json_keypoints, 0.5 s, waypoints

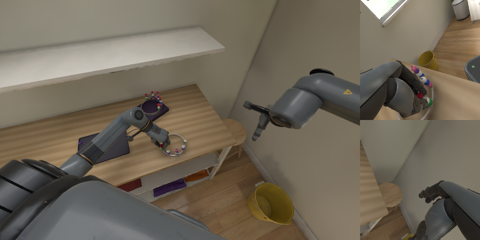R 519 -144 1074, 0 0 -100, 96 -28 0, 96, tips 17 -13 122, 29 106 123, 6 107 125, -18 107 121. L 410 247 849, 0 0 -100, -18 98 0, 6, tips 16 -35 124, 24 -58 125, 6 -58 124, -13 -40 61. Camera 120 28 1501, 58 23 -78, 36 -93 0
{"right": {"points": [519.5, -144.6, 1193.6, 463.8, -128.2, 1073.6, 575.2, -160.4, 1073.5], "thumb": [16.9, -12.7, 121.9], "index": [29.1, 106.0, 123.5], "middle": [5.6, 107.0, 124.6], "ring": [-18.0, 106.8, 121.1]}, "left": {"points": [410.6, 246.3, 969.4, 408.0, 259.5, 849.5, 412.6, 234.2, 849.4], "thumb": [16.4, -35.4, 123.6], "index": [24.4, -57.6, 125.4], "middle": [5.6, -57.7, 124.1], "ring": [-13.2, -40.2, 60.9]}}

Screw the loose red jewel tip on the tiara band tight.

{"right": {"points": [520.1, -144.7, 1193.4, 464.3, -128.2, 1073.5, 575.7, -160.5, 1073.4]}, "left": {"points": [413.7, 246.4, 968.1, 419.2, 254.6, 848.1, 406.7, 239.0, 848.1], "thumb": [17.6, -46.1, 119.7], "index": [23.4, -50.6, 123.2], "middle": [5.6, -54.5, 122.6], "ring": [-13.3, -41.6, 57.3]}}
